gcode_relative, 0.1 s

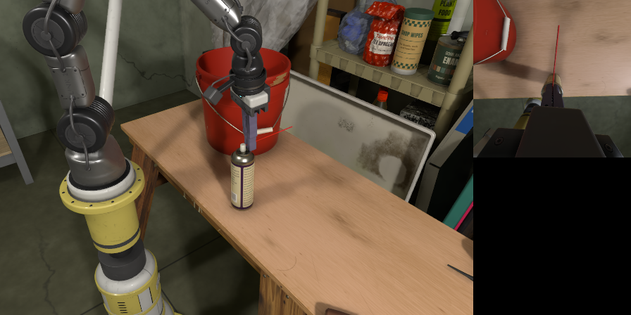R 321 39 185, 6 10 -99, 48 -87 -6, 1. Camera 279 -621 615, 2 82 -58, 100 -2 1

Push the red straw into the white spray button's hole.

G91 G1 X-0.3 Y0.3 Z-1.0 A-1.7 B0.9 C-0.1 S0.0
